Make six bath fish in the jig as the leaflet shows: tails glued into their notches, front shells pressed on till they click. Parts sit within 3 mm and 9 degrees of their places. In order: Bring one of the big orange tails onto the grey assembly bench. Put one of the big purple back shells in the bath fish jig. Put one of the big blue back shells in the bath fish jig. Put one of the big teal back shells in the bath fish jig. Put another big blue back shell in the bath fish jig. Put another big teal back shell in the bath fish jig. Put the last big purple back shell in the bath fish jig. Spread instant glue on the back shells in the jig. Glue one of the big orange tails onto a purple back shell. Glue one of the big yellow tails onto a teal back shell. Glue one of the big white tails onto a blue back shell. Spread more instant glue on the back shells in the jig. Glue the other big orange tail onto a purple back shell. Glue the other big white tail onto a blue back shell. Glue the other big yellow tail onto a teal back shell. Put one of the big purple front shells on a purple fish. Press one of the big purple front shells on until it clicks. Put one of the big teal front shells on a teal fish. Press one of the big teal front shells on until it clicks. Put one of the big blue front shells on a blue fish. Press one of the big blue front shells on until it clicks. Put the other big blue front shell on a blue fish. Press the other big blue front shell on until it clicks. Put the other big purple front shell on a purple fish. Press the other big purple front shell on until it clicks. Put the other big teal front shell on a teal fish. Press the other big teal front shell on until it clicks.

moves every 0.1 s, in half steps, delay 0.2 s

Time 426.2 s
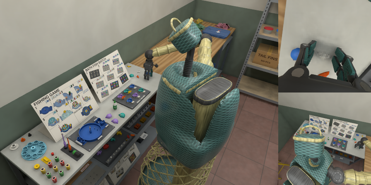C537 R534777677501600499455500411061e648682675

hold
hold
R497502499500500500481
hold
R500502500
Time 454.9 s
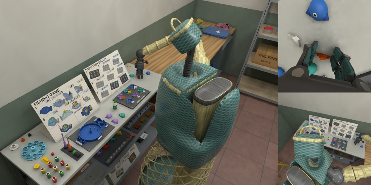C537 R513778682500600500522500402050e620664677

hold
hold
R500506500500500500493
hold
R500506500500500500504
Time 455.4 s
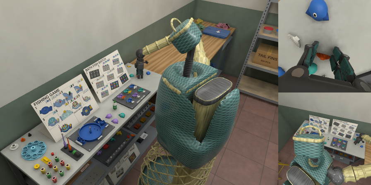C537 R513778682500600500522500402047e620664677

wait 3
R500494500
R499480498
R498456494500502500500
R499438484500506500500e517476493
R501428456500516500500e520468490
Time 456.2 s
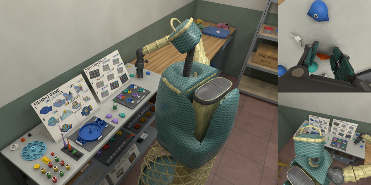C537 R513775682500600500522500402047e620663677

R500432427499524498500e510456486
R501454401499528498500e498460488
R500478387499530498500e489470491
R501494380498532501500e479474492
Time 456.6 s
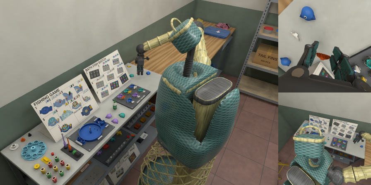C537 R513760671500600501508501400047e624656674

R501500380498532501500e470474492
R501500380497532499500e460474492
R500498379497532499500e453474490
R502500378498532501500e448472489
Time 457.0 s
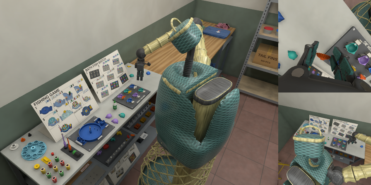C537 R514759645500600501484501401047e620649672

R502502380498530501500e440474487
R501504382498528501500e430476484
R500508385497526499500e423480482
R501512401497522499500e428488485
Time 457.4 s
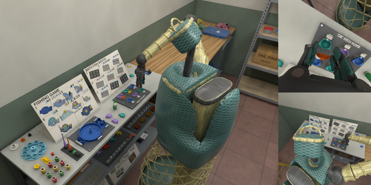C537 R515759618500600501461501408047e607642669

R502518424498516501500e438496488
R502518451498510501500e456502493
R501514470498506501500e472504496
R500506485e487504498
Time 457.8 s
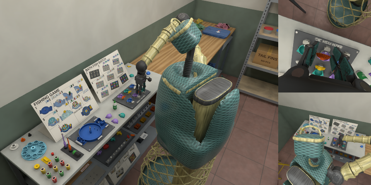C537 R515762599500600501448501415047e592639666

Re498504501
hold
hold
R498514501
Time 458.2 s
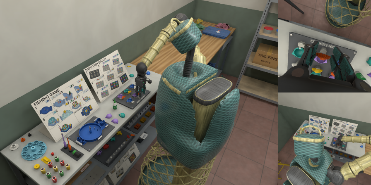C537 R515764596500600500446500416047e588639665

R496528499
R496528501
R500522500
R500516500
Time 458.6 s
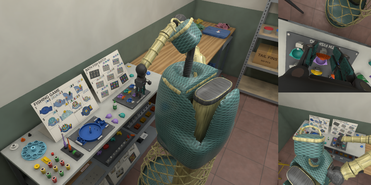C537 R514767596500600500446500416047e586641666

R499510498
R499506498500498500500
R500504500
R500502500e501508502
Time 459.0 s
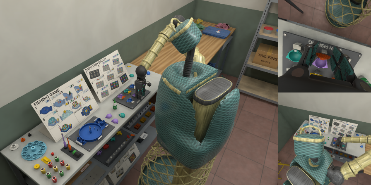C537 R514771596500600500446500416047e584643666

R500502500500500500511
hold
hold
hold
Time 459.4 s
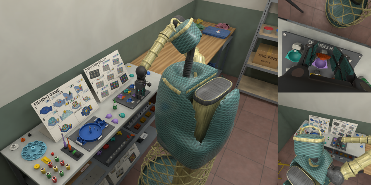C537 R514771597500600500447500415055e584644666

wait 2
R500488500
R499476503
R499472523
R496474549500500500503e549494508
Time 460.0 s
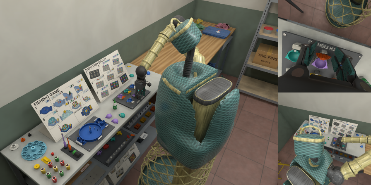C537 R514770597500600500447500415058e584643666

R495480583e567506515
R494486609e579512517
R493492619502498499500e574518517
R494496621502498499500e560520513
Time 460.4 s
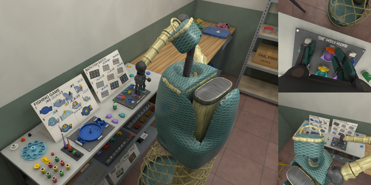C537 R514765607500600500447500415061e595641668

R491500620e552520511
R491500620502498499500e543520510
R493500619e536522510
R491500620502498499500e530522509
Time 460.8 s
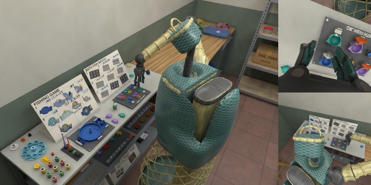C537 R512764634500600499448499415061e610646671

R491502620e521520508
R491502620502498499500e513520507
R491500620e506520506
R491500620503498501500e504520507
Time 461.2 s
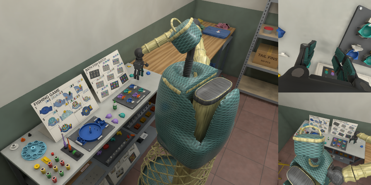C537 R510764661500600499449499414061e617651673

R493504618e494522508
R491508614502498499500e488524508
R492514595502498499500
R493518573
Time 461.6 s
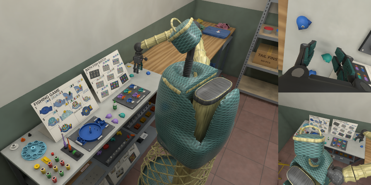C537 R509764688500600499450499413061e618656675

R496516547
R496512526
R497508511
hold
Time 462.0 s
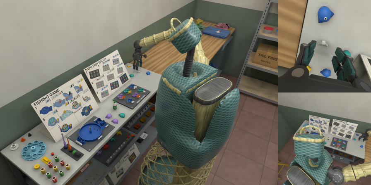C537 R508767705500600499451499413061e614661676

hold
hold
hold
hold
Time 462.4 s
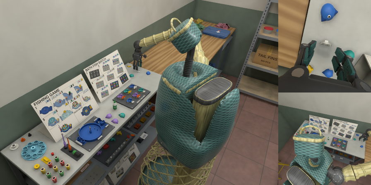C537 R507769707500600500451500413061e613662676

R499498496
hold
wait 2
R498520501500494500500
R496538501500490500500e494526506
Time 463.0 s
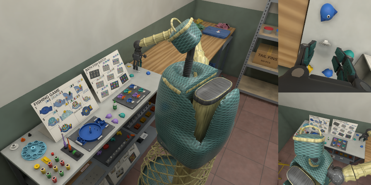C537 R507768706500600500451500413061e613661676

R498540501
R500532500
R500522500
R499514498
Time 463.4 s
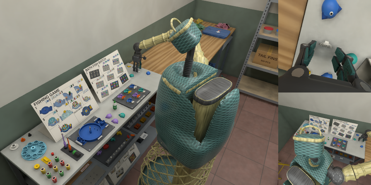C537 R507774707500600500455500411061e612665677

hold
R500502500
hold
R500502500500498500490
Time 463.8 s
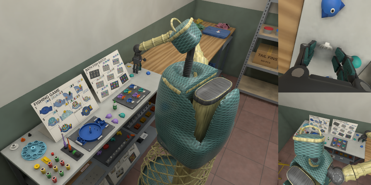C537 R507778707500600500455500411061e611666678

R500502500500498500490
R500502500500500500481
hold
hold
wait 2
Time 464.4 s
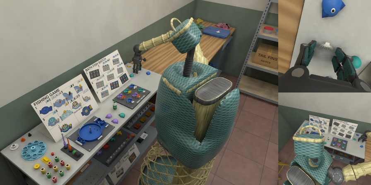C537 R507778707500600500456500410061e611666678

hold
hold
R499506498500500500493
hold
R499506498500500500504
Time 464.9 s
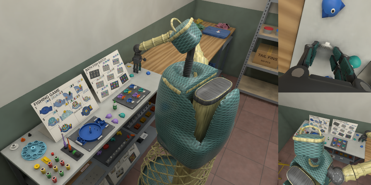C537 R507778707500600500455500410047e611666677

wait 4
R500494500
R499480498
R498456494500496500500e513484496
R499436484500486500500e519476494
R499428456500462500500e525470492
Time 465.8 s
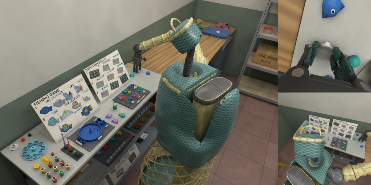C537 R507777707500600500456500410047e611665677

R496432426499440498500e527470492
R496456401499430498500
R496480386497428499500
R495494384497426499500e501492497
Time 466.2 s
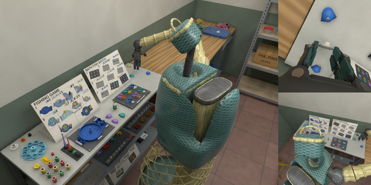C537 R507762697500600501481501402047e617659676

R495498389498426501500e500498500
R496500392498426501500e494498500
R496500394498426501500e487498500
R497500396497426499500e481498500
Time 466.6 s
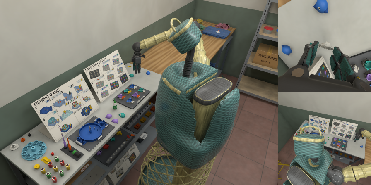C537 R506759673500600501537500407047e618656675

R496500399500426500500e477498499
R496500401500428500500e472498498
R496500401498428501500e468498497
R496500401497426499500e464496499
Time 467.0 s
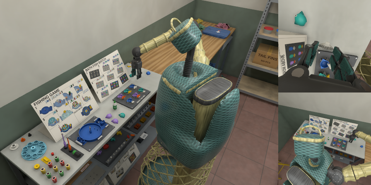C537 R506759653500600500577500436047e614655675

R496500399497426499500e455498497
R495500397498428501500e450496495
R496500394498428501500e445494492
R497500390500428500500e434494489
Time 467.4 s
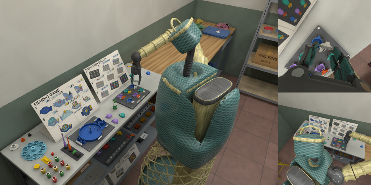C537 R505759631500600500599500488047e605654674

R495500384500428500500e425496488
R497502382498430501500e417496482
R496506386498436501500e411498475
R497514403498448501500e418508477
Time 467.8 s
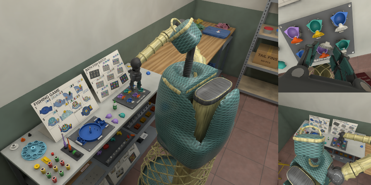C537 R504759603500600501587500549047e590653671

R498518425497462499500e431512482
R498516453497476499500e454510487
R499512471498486501500e472508492
R500506485e489506497
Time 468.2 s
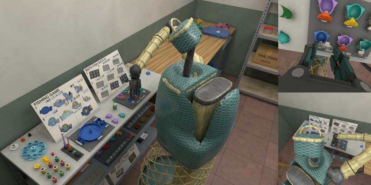C537 R503762582500600500560499580047e572653666

R501502496500498500500
hold
hold
hold
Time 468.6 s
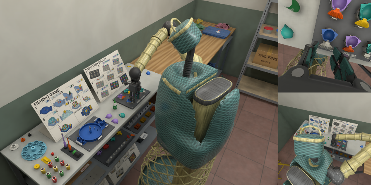C537 R503764578500600500554500584047e568654665

hold
R498500501
R499500503
hold
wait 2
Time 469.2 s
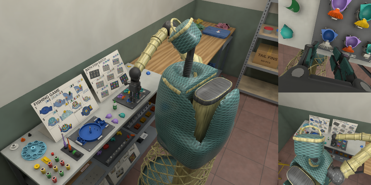C537 R503764578500600500554500584047e568654665

R501514497
R501528497
R499528498
R499522498e493518504
